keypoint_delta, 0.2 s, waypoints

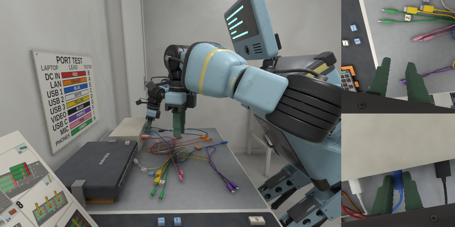R -131 340 986, -26 97 1, 0 -1 100, 16. L 20 193 538, -4 100 1, 37 1 93, 25. Base. Camera 398, -1 25 97, 100 3 0

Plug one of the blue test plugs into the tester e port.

R492500500497500517497500485 L499501500500499500500499500 B500500500
